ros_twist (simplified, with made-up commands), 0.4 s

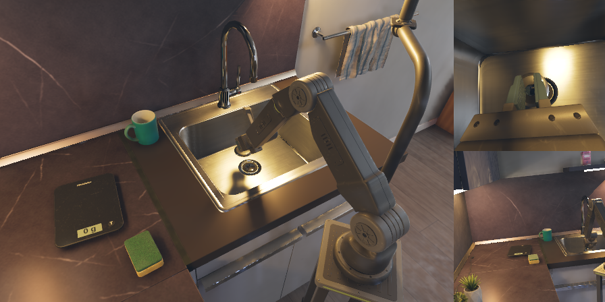R 422 -378 119, 55 -41 -73, -60 -80 0, 18. Camera 166 493 899, 26 -70 -67, -94 -34 0

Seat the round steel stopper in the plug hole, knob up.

twist: {linear: {x: -0.053, y: -0.019, z: -0.080}, angular: {x: -0.01, y: 0.00, z: -0.08}}
gripper: {position: 0.000}
